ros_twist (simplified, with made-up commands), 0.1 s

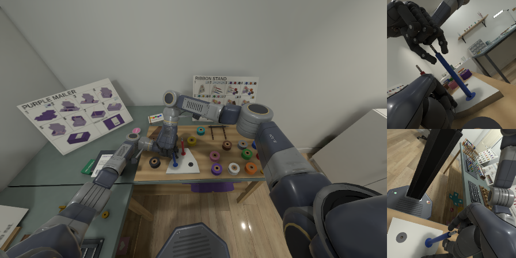R 440 35 139, 0 1 -100, -91 41 1, 9, tips 15 30 125, 16 64 126, 6 44 74, -10 40 66, -22 39 60. L 483 26 28, -17 -63 -76, 20 73 -65, 0, tips 21 -44 80, 17 -48 125, 6 -44 75, -10 -40 66, -23 -38 59. Base. Camera 110 -9 641, 67 -10 -73, -15 -99 0

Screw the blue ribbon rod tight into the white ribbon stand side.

right_twist: {linear: {x: 0.000, y: -0.004, z: -0.004}, angular: {x: -0.01, y: 0.02, z: 0.01}}
right_gripper: {position: 0.009}
right_thumb: {thumb_x: 0.000, thumb_y: 0.000, thumb_z: 0.000}
right_index: {index_x: 0.000, index_y: 0.000, index_z: 0.000}
right_middle: {middle_x: 0.000, middle_y: 0.000, middle_z: 0.000}
right_ring: {ring_x: 0.000, ring_y: 0.000, ring_z: 0.000}
right_little: {little_x: 0.000, little_y: 0.000, little_z: 0.000}
left_twist: {linear: {x: -0.001, y: -0.005, z: 0.001}, angular: {x: 0.00, y: 0.00, z: 0.00}}
left_gripper: {position: 0.000}
left_thumb: {thumb_x: 0.000, thumb_y: 0.000, thumb_z: 0.000}
left_index: {index_x: 0.000, index_y: 0.000, index_z: 0.000}
left_middle: {middle_x: 0.000, middle_y: 0.000, middle_z: 0.000}
left_ring: {ring_x: 0.000, ring_y: 0.000, ring_z: 0.000}
left_little: {little_x: 0.000, little_y: 0.000, little_z: 0.000}
cmd_vel: {linear: {x: 0.000, y: 0.000}, angular: {z: 0.00}}
